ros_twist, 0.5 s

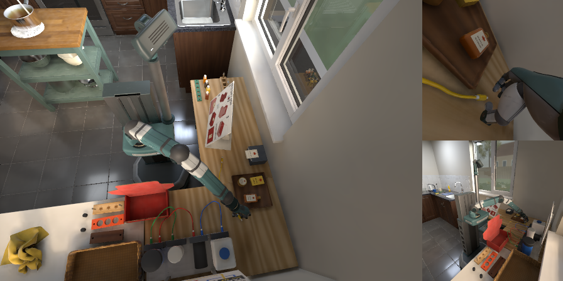R 584 551 790, 43 -10 -90, 22 98 0, 17, tips 18 24 107, 17 70 108, 6 44 74. Base. Camera 640 282 2037, -43 12 -89, 15 99 6

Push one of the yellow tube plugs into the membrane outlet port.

twist: {linear: {x: 0.006, y: -0.009, z: -0.057}, angular: {x: 0.00, y: -0.02, z: 0.00}}
gripper: {position: 0.017}
thumb: {thumb_x: 0.000, thumb_y: 0.000, thumb_z: 0.000}
index: {index_x: 0.000, index_y: 0.000, index_z: 0.000}
middle: {middle_x: 0.000, middle_y: 0.000, middle_z: 0.000}
cmd_vel: {linear: {x: 0.000, y: 0.000}, angular: {z: 0.000}}
